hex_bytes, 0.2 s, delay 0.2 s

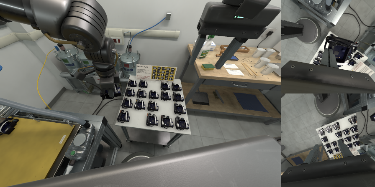R 187 153 240, 0 100 0, -96 0 27, 62. L -138 347 278, -8 100 -2, -22 0 97, 2. Base. Head -9 51. Camera 1463, 0 78 63, 100 0 0

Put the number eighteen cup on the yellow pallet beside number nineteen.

80080080080080080070A800800800800800800FFC800800947800800
